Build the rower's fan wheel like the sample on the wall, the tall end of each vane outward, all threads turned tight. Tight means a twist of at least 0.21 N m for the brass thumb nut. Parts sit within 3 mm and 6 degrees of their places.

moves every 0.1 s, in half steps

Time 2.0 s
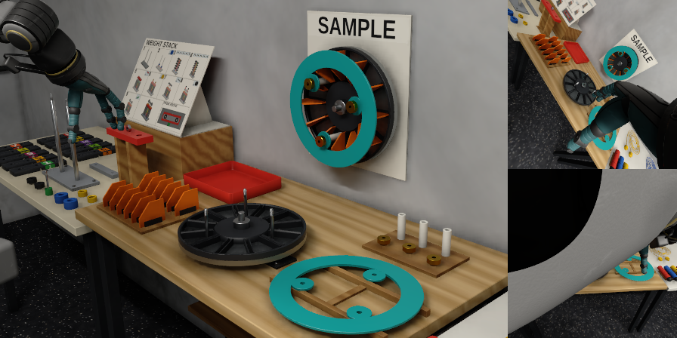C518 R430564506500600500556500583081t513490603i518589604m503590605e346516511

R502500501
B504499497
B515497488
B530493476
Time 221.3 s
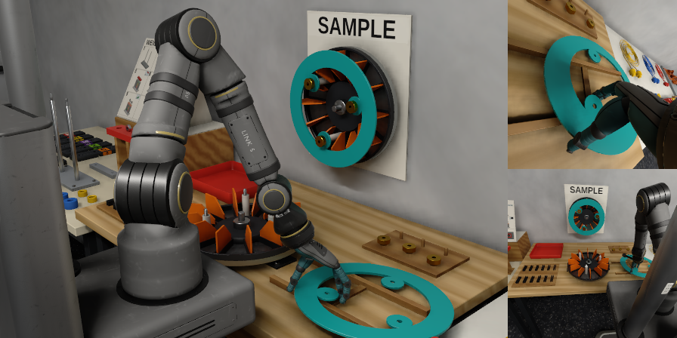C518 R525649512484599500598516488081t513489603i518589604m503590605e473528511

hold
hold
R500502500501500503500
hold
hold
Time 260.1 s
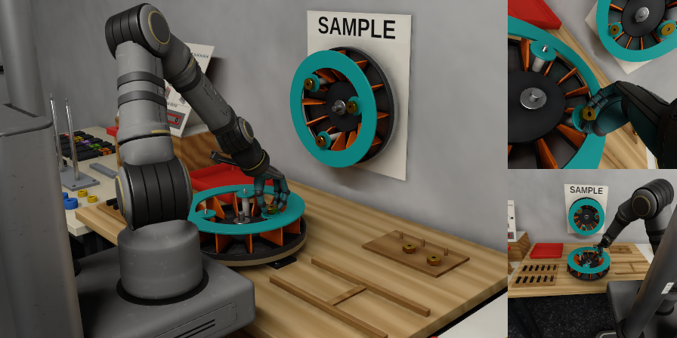C518 R505628571500600500576500564023t512521604i518557605m503557605e452525509

R501498498500560500500
R504498498500560500500i499480493m501488496
R503498495500562500500
R503498495500562500500i498482493m500487495
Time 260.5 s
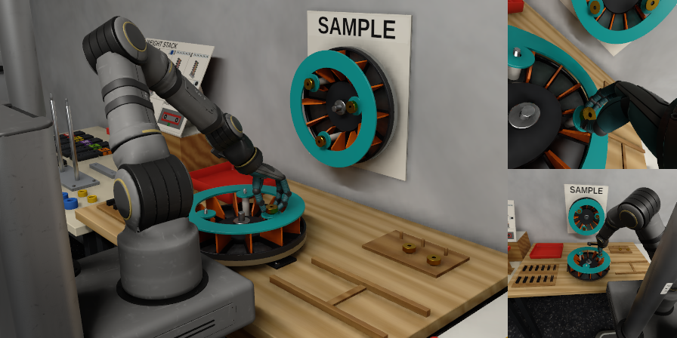C518 R505628572500600500593500536021t509522604i519554605m504558606e442531513

R503500492498560499500t507528489i498484494
R503500492498544499500
Rt510528489
hold
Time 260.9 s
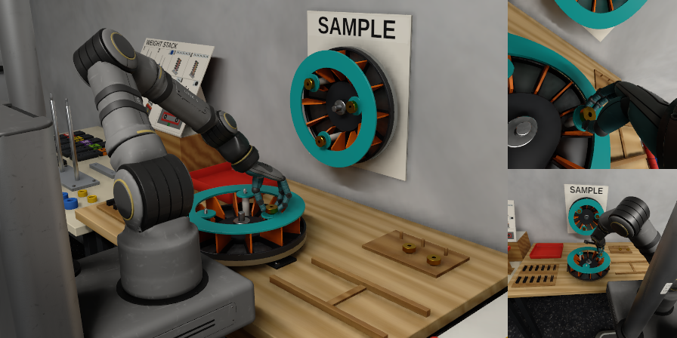C518 R505628572500600500599500515020t507523604i520554605m504558605e436536517

Rt512528489i497484494m500486495
hold
Rt513528488
hold
R503500492500518500500
R503500492500538500500t513528488i496483493m499486494
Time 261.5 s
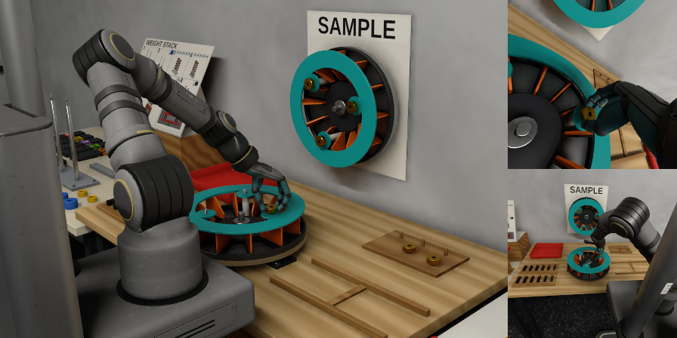C518 R505628571500600500599500513021t509523604i521554605m504558606e436536517

R503500492499554502500
R503500492499560502500
R503500492499548502500t514528488
R500500488t507526488
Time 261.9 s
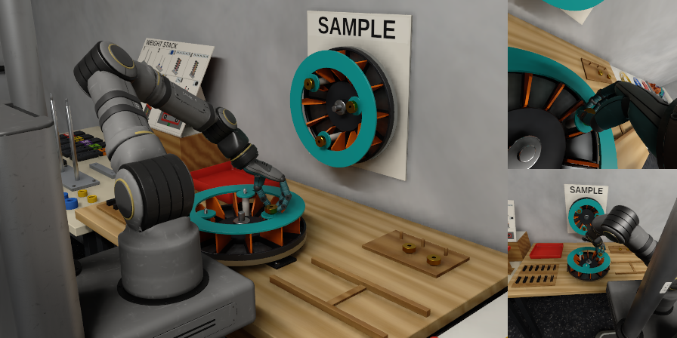C518 R506628572500600501598500483004t524537599i518551604m502556605e434542521

Rt494519492m502488496
R493498486499506502500t492505499
Rt492501500
hold
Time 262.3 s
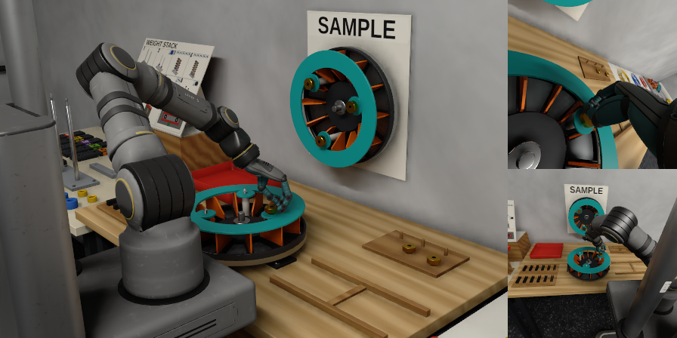C518 R506628572500600501598500479000t524545596i518550603m504555605e434543522

Rt493501499
R491494485t493498501i499490496m500492497
R491488485t493487506i499500500m500500499
R491478485t491474508i500511501m500508500
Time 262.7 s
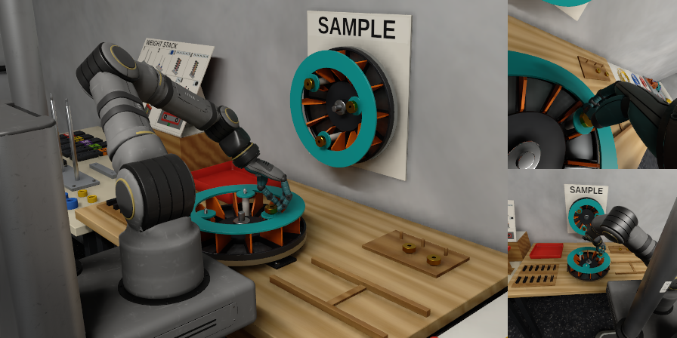C518 R506627572500600500598500479000t523543597i518553604m503556605e434542522

R493470486t491472508i500515501m500510500
R498474496t491471505i500513501m500510501
R505482503t496486502i500507501m500505501
R505488503498490499500t498494500i500502500m500501500
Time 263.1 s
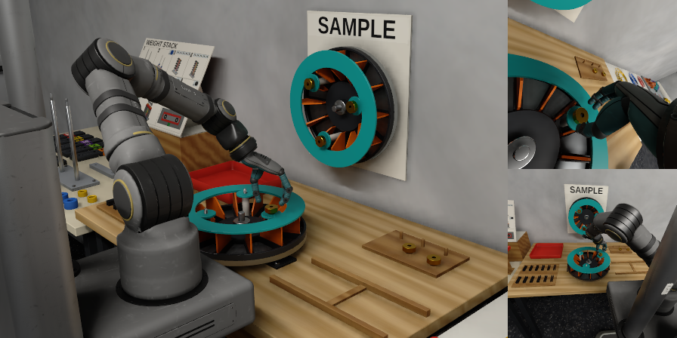C518 R505623571500600500598500479042t513512604i518567605m503566606e434540520

R504494501500472500500i500499500
R503496499500454500500t500501500
R503498499500444500500
R501500498500440500500
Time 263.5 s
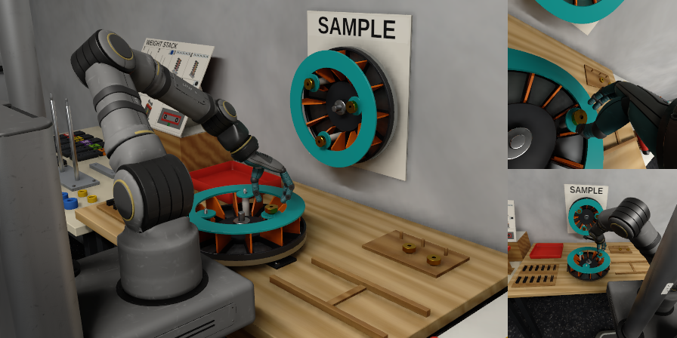C518 R505623571500600500600500503040t513513604i518566605m503565605e435536517

R500500500500438500500
R501500498500438500500
R503498499500438500500
R501504498500450500500
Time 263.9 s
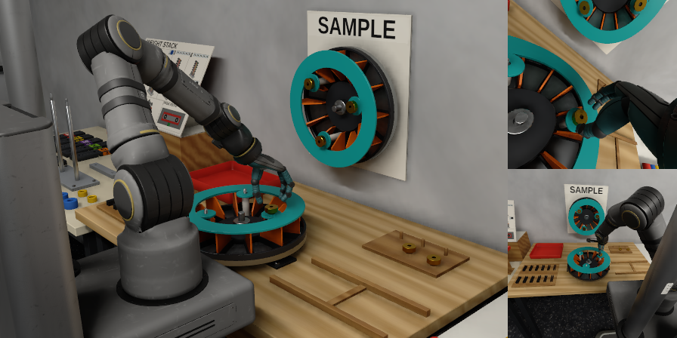C518 R505623571500600499593500537040t513513604i518566605m503565605e440530511

R501514498502468501500
R501524498
R503528499
R503524499
